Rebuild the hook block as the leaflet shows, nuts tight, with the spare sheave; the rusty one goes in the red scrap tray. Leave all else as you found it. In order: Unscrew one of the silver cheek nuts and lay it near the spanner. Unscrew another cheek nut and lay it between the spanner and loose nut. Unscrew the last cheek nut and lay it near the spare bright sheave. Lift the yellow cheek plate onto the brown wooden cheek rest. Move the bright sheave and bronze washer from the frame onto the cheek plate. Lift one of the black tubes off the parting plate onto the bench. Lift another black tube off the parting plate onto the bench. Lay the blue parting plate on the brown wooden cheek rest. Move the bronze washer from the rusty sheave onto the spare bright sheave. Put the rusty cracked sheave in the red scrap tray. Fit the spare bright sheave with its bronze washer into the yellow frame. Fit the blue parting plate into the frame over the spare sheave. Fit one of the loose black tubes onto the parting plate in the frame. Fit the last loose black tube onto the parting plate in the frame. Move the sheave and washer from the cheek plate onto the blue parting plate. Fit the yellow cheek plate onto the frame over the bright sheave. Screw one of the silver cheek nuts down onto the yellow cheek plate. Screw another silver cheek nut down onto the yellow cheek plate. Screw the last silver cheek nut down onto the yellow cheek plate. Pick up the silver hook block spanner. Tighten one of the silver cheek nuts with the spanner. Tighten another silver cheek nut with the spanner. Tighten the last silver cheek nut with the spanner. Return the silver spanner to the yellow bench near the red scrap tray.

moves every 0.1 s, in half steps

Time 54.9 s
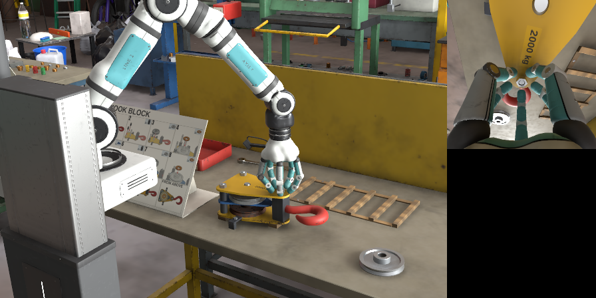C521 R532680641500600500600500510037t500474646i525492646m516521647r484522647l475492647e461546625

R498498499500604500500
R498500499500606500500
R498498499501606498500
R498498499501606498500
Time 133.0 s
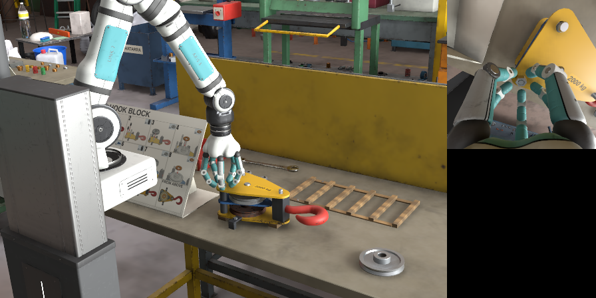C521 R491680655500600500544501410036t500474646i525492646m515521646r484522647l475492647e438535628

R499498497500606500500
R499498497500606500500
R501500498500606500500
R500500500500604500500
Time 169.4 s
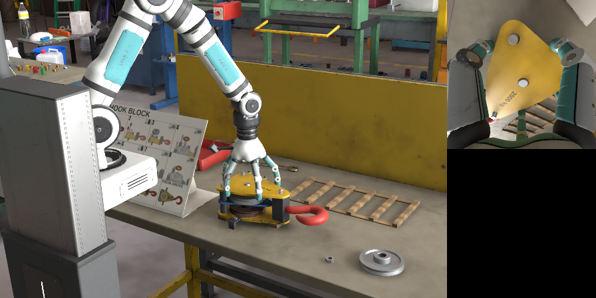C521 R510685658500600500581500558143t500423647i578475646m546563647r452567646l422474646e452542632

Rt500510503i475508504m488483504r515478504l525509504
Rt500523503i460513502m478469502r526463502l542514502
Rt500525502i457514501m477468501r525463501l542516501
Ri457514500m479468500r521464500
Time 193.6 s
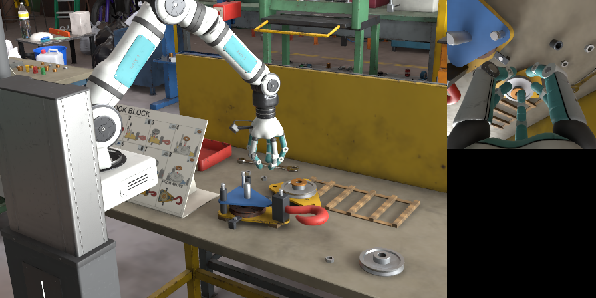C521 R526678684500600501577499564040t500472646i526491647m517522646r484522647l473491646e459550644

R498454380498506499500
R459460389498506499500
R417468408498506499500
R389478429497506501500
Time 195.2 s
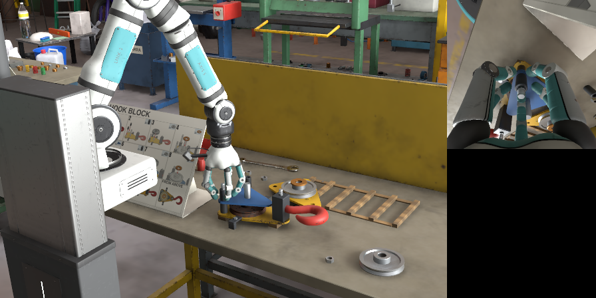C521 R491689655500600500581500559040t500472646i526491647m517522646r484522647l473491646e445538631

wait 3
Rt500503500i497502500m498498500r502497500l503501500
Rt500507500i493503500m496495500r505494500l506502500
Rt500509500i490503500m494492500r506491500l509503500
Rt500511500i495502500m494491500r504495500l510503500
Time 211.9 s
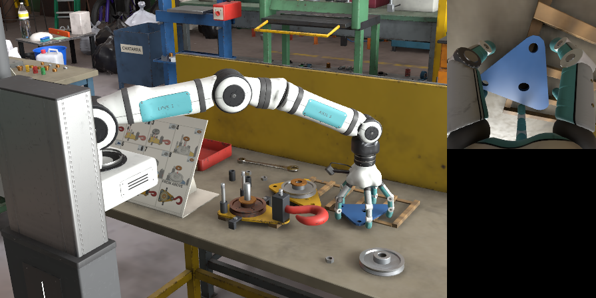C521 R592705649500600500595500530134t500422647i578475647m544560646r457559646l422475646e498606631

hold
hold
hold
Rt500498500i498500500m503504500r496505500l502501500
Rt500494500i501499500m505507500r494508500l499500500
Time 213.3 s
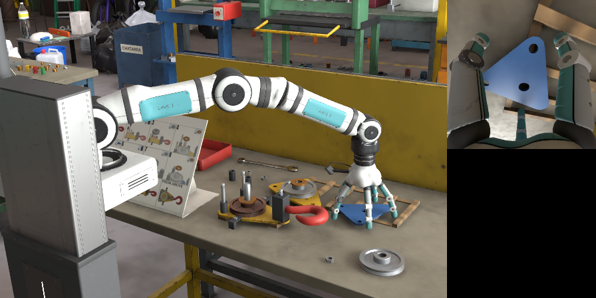C521 R591703649500600500595500530158t500411646i585472647m553572647r447572647l415473647e498604631

R490442505t500510500i492503500m495493500r505493500l508503500
R477442512500498500500t500511500i491503500m494492500r506492500l509503500
R451440531500494500500t500508500i490503500m494492500r507491500l510503500
R423440547500490500500t500506500i490503500m494492500r507491500l510503500
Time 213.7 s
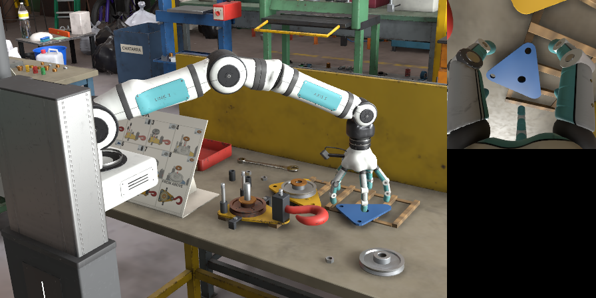C521 R587691652500600500595500532138t500424647i574476647m546563647r454563647l426476647e494590632

R400440554500488500500t500504500i490503500m494491500r507491500l511503500
R388444552500488500500t500505500i490503500m493491500r506491500l511503500
R378448544500488500500t500506500i490503500m493491500r506491500l511503500
R373454533501486503500t500507500i490503500m493491500r507491500l511504500
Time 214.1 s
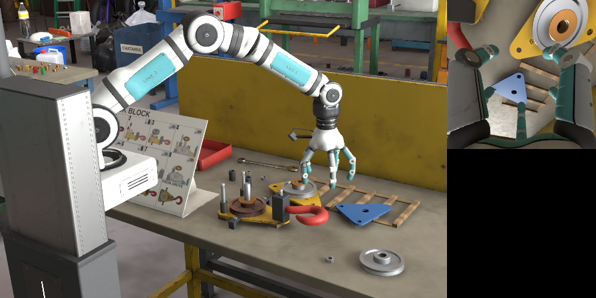C521 R564680663502600500591499541117t500430647i563480647m538552647r462552647l439480647e479565636

R371458521501486503500t500508500i489503500m493491500r507491500l511504500
R368462510499486502500t500508500i489503500m493491500r507491500l511504500
R366468494499486502500t500508500i489504500m493490500r507491500l511504500
R366474483501486503500t500508500i489504500m493490500r507490500l511504500
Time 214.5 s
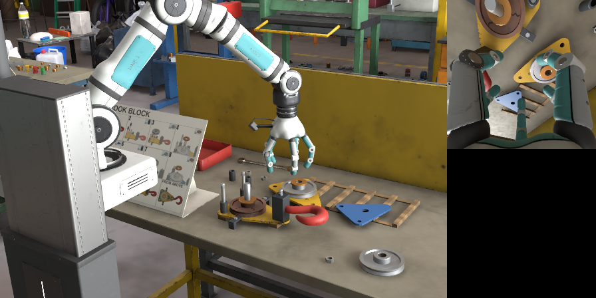C521 R536672666502600500587499550093t500440647i550483647m530542647r470542647l452484647e460547634

R374484473501486503500t500509500i490504500m497496500r503496500l505502500
R387494467499488502500t500510500i495502500m497496500r503496500l505501500
R414510469499492502500t500511500i496501500m498497500r502497500
R444526476501494503500t500501499i497501499r502498499l503501499
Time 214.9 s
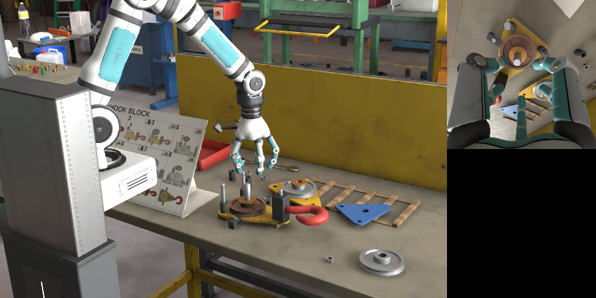C521 R513670661502600500582499557077t500450647i542487647m526536647r474536647l458486647e445538629

R473546486t500504499i491503498m494492498r506492498l509503498
R491560495t500502500i499500500m500499500r500499500l501500500
R500568500t500504500
R501566498t500501501m502502501r498502501l497499501
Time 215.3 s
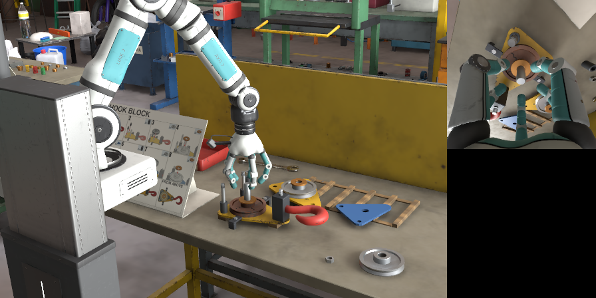C521 R508683659500600501581500558067t500455646i538488647m524532646r476532646l462487646e451541632

R501558498t500503500m501502500r499502500
R499546497r500501500l499500500
R498534499
R498524499
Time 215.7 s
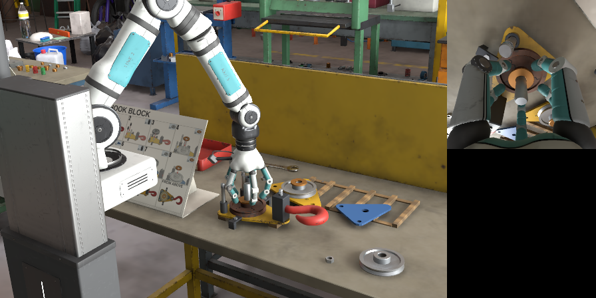C521 R508693659500600500581500558068t500458646i539487647m525534647r475534647l461487647e458546635

R498512499
hold
hold
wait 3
R501500498
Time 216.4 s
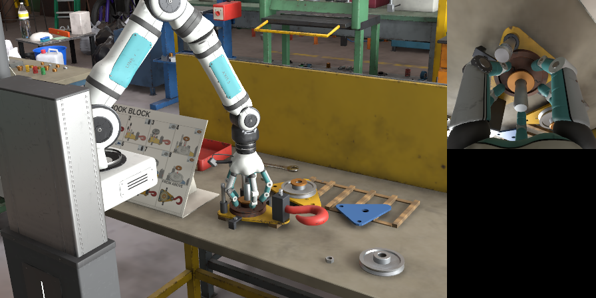C521 R508696659500600501581500558068t500458646i539487647m525534647r476534647l460487647e459547636

hold
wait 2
Rt500503500i496501500m498497500r502497500l503501500
Rt500507500i495502500m496494500r504494500l507502500
R499500497t500509500i495502500m494492500r506492500l510503500
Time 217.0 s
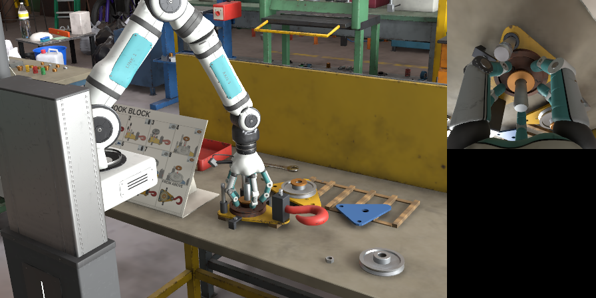C521 R509696659500600501581500558063t500461646i537488647m523532647r477532647l463488647e459547636

Rt500505500i495502500m497496500r503496500l505502500
Rt500505500i495502500m497496500r503496500l505502500
Rt500501500i497501499m498498499r502498499l503501499
Rt500508498i489503496m493491496r507490496l512504496
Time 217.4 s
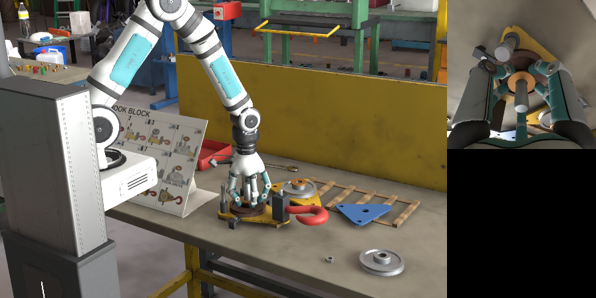C521 R509696659500600501581500558050t500467647i532490647m520527647r481527647l469490647e459547636

Rt500513495i482506492m489484492r511484492l519506492
Rt500515494i479507491m488483491r512483491l521507490
Rt500513494i482506492m489485492r510485492l518506491
Rt500511495i484504493m491488494r508487494l516506493
Rt500510496i486503494m492489495r507488494l514505494
Rt500509496i487503495r507489495l513505494
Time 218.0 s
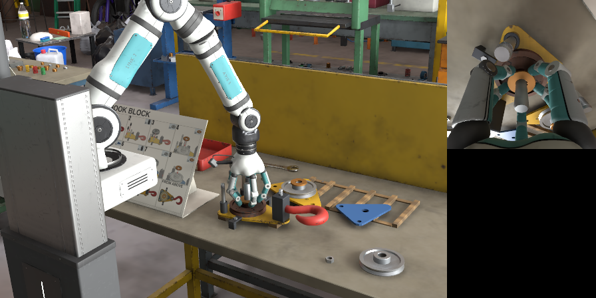C521 R509696659500600501581500558045t500469646i530491646m518525646r483525646l471490646e459547636

R498486499m493490495
R498468499r506489495
R498452499
R498444499t500510496i486503494m492489494r507488494l514505494
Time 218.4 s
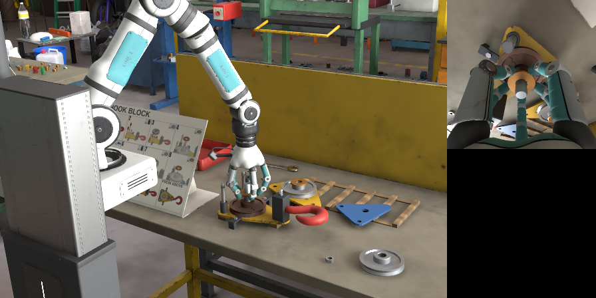C521 R509689659500600501581499558045t500469646i530491646m518525646r483525646l471490646e456544634

R498440499
R498440499
R504442493i485503494m492488494l515506493
R515440483500502500500
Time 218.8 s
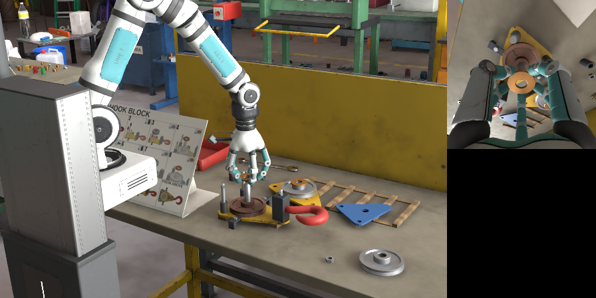C521 R509676658500600501581499558045t500469646i530490646m518524646r483525646l471490646e447539630

R535446465500504500500t500511495
R561460441500506500500
R584476422499508502500
R595490412499510502500r508487494l516506493
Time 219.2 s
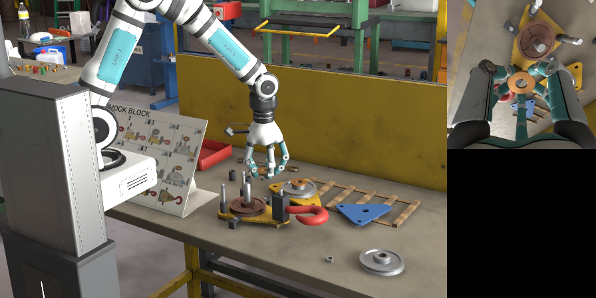C521 R524669645500600501584500554045t500469646i530490646m518524646r483525646l471490646e448539625

R596502410498512499500t500512495i484504493m491487493r508486493l517506492
R594510409499512497500i483504493
R594514409498510499500
R596520410498510499500
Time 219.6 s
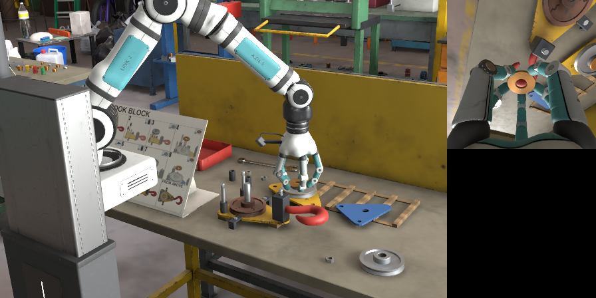C521 R544671625499600500588500547045t500469646i530490646m518524645r483525646l471490646e462546619

R596524410498510499500
R593526411499510497500
R592528413499510497500
R592532413499512497500
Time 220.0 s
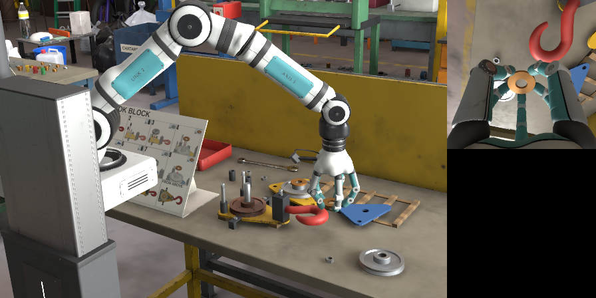C521 R565678606500600500592500540045t500469646i530490646m518524645r483525646l471490646e477558611

R591538415499510497500
R590542416498510499500
R584544422498510499500
R572546434499508497500
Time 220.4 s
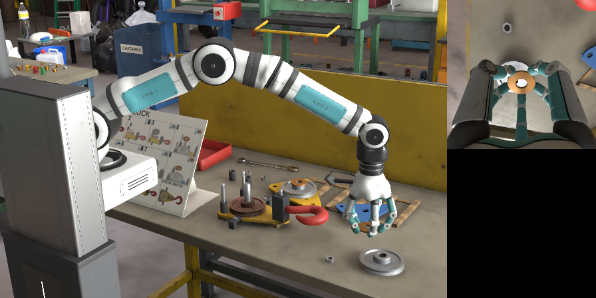C521 R584687588499600500594501533045t500469646i530490646m518524645r483525646l471490646e491579603

R553544450499506497500
R532536470
R514524488499502497500
hold
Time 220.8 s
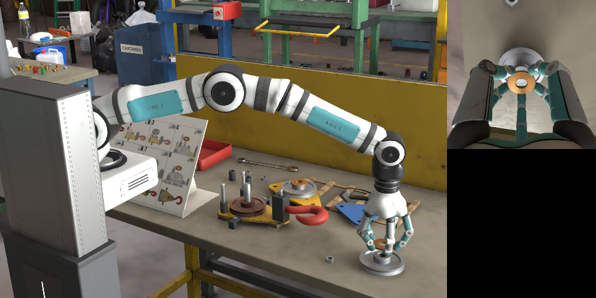C521 R590694583500600500595500531045t500469646i530490646m518524645r483525646l471490646e496595599

R500500500
hold
hold
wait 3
R496496500m491487494r507485493
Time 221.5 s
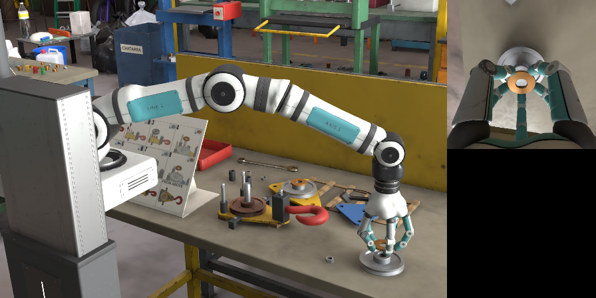C521 R590694583500600500595500531045t500469646i530490646m518524645r483525646l471490646e496595599

hold
R497496501
R497496501
hold
hold
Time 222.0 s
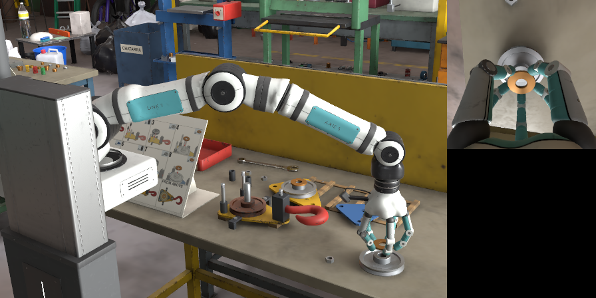C521 R590694583500600500595500531045t500469646i530490646m518524646r482524646l471490646e496595599

R497512501
R497528501
R496530500
R496520500
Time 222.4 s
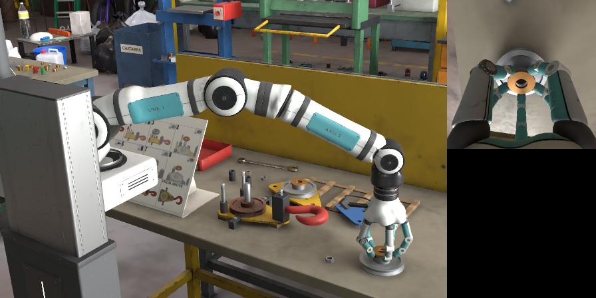C521 R590700583500600500595500531045t500469646i530490646m518524646r482524646l471490646e497598599

R497508501
hold
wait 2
Rt500506498i492502497m496493497r504493497l509503497
Rt500501500i499500500m500499500r500499500l501500500
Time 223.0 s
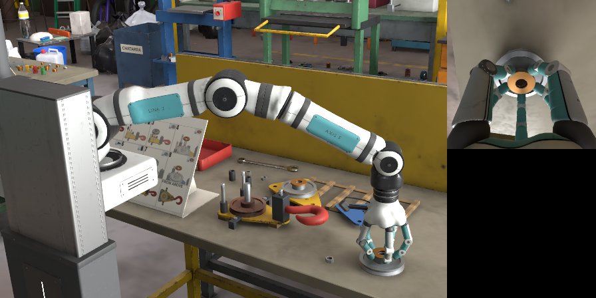C521 R590700583500600500595500531046t500468646i531490646m518524646r482524646l471490646e497598599

Rt500499500i501500500m500501500r500501500l499500500
Rm500501500r500501500
Rt500499499i500500499r499500499l500500499
Ri501500500m501501500r499500500l499500500
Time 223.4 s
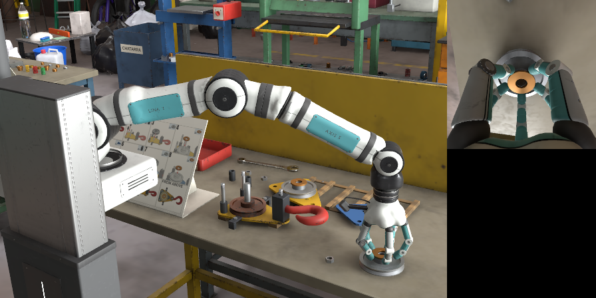C521 R590700583500600500595500531049t500467646i532490646m519526646r481526646l469489646e497598599

Rt500495500i504498500m503504500r497504500l495498500
Rt500493500i507497500m505507500r495507500l491497500
Rt500494501i506498500l493498500
Rr497504500
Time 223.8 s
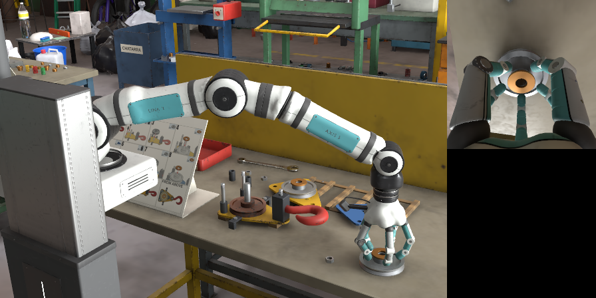C521 R590700583500600500595500531063t500460646i538487646m523532646r477532646l462487646e497598599

hold
hold
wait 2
R496478500t500496500i503499500m502503500r498503500l497499500
R496456500t500493500i507498500m504506500r496506500l493498500
